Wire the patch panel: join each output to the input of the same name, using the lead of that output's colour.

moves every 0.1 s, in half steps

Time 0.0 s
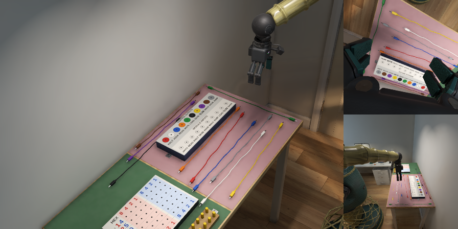C540 R573739586501600501449501414112e682645620

hold
B500500502
B500500508
B500500517
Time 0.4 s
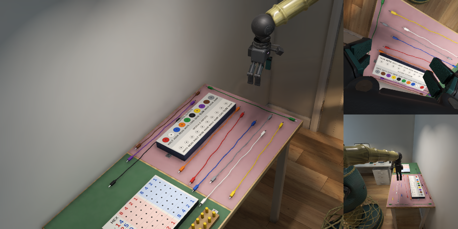C540 R572739584500600501450501413112e681645620

B500500526
R498500496 B500500535
R498500496 B500500542
B500500549
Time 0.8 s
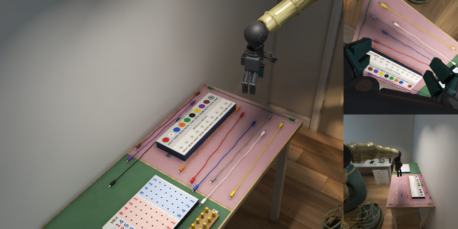C540 R564739572500600501459501409112e668645617

B500500556
R499500498 B500500563
B500500568
B500500572
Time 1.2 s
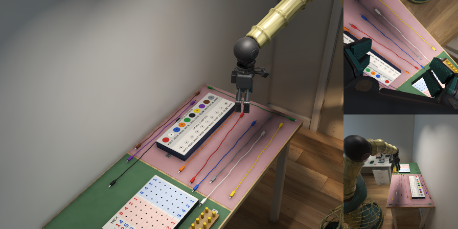C540 R549739541500600501479501402112e645645609

B500500576
R499498498 B500500580
B500500582
R501500497 B500500583
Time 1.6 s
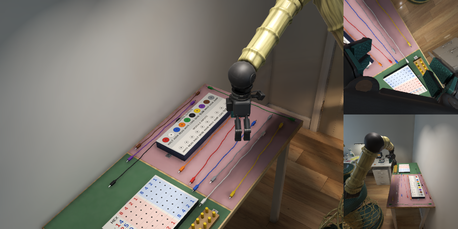C540 R542739509500600501499501400112e619645593

B500500583
B500500583
B500500581
B500500579
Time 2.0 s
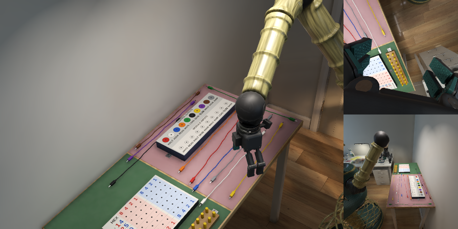C540 R543739469500600501524501403112e596645570

B500500576
B500500572
B500500566
B500500560
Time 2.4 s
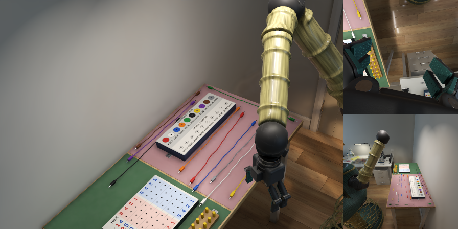C540 R552739432500600501546501411112e582645545

B500500554
B500500548
B500500540
R499500503 B500500532
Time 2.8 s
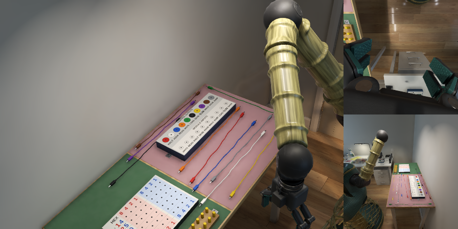C540 R561739414499600501557501418112e575645528

B500500524
B500500515
R499498503 B501500506
B506500501
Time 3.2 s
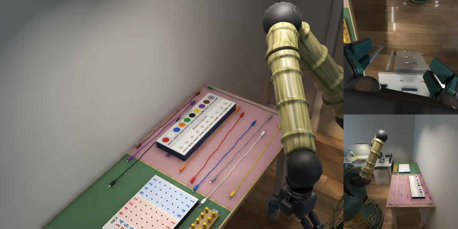C540 R564739408499600501561501421112e573645522

R500500500 B516500500
B528500500
B540500500
B550500500
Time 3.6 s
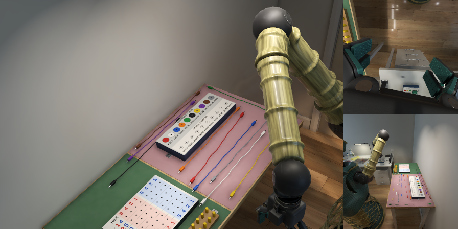C540 R556739401499600501561501421112e564645515

B558500500
B562500500
B565500500
B564500500
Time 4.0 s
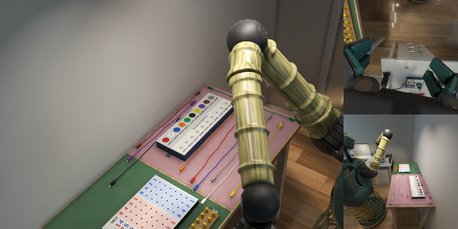C540 R532739383499600501561501421112e544645499

B561500500
B555500501
B547500501
B536500500
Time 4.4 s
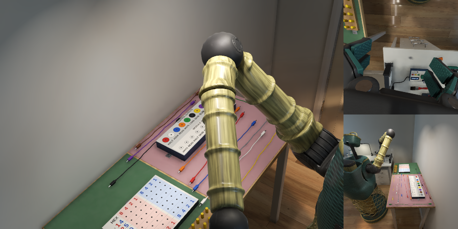C540 R516740370500600501561501421112e525645484

B525500500
B512500500
B503500497
B499500489
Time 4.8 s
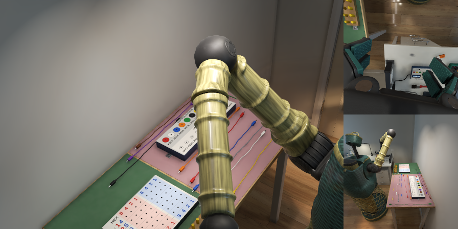C540 R511739367499600501561501420112e520645480

B499500480
R497500504 B500500471
B500500462
B499500453
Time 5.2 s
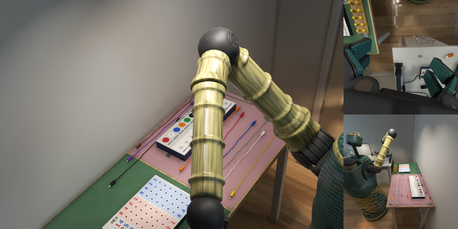C540 R503739381500600501553501415112e523645491

B499500446
R501500502 B500500439
B500500433
B500500428
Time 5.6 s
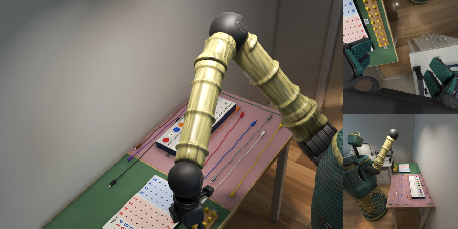C540 R493739409500600501536501407112e532645513

B500500424
B500500421
R500500500 B500500419
B500500417
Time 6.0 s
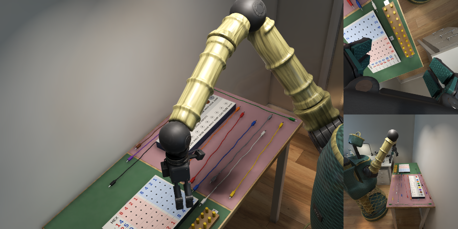C540 R488739447500600501513501401112e550645538

B500500417
B500500418
B500500420
B500500424
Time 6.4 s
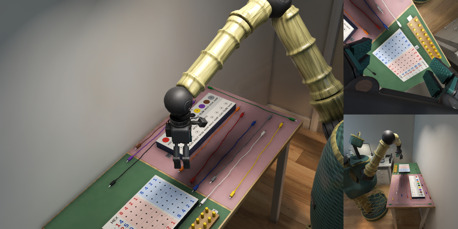C540 R492739486500600501488501401112e575645559

B500500428
B500500433
B500500438
B500500445
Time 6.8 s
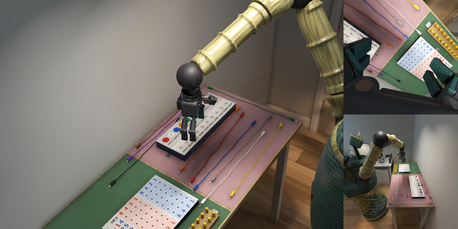C540 R502739515500600501469501405112e598645571

B500500453
R498498496 B500500461
B500500469
B500500478
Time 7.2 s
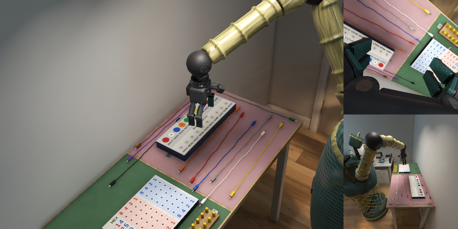C540 R510739530500600501459501409112e613645576

R499500498 B500500488
R498500496
hold
hold
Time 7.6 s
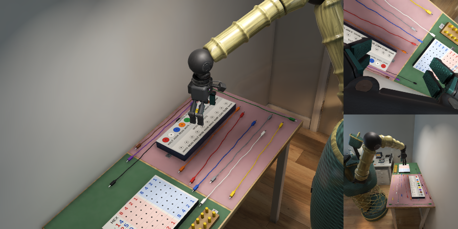C540 R511739532500600501458501409112e616645576

R500500500
hold
hold
R500512496500490500460
R501528493500476500460
